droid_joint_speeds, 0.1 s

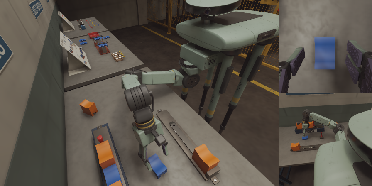R joints 11 102 -67 86 -72 94 -17, 655 367 88, -5 35 -94, 99 14 0, 70. Torso joints 520. Base. Camera 766 583 598, -25 -73 -64, -91 40 -9

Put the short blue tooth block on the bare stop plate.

[0.03, -0.07, -0.04, 0.09, -0.04, -0.06, 0.02, 0.42, -0.001, 0.000, 0.000, 0.00]
